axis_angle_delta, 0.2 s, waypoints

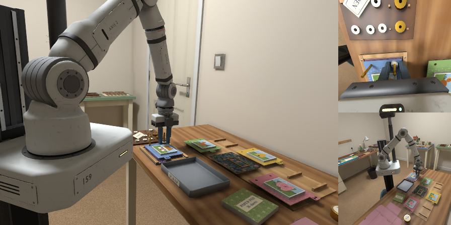R 175 453 34, 0 0 -100, 67 74 0, 26. Base. Camera 477 -403 363, -31 93 -22, 94 32 4

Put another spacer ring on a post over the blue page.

position: -0.6 0.2 1.9; rotation: 0.92 0.38 0.06 0.1
base: 0.0 0.0 0.1
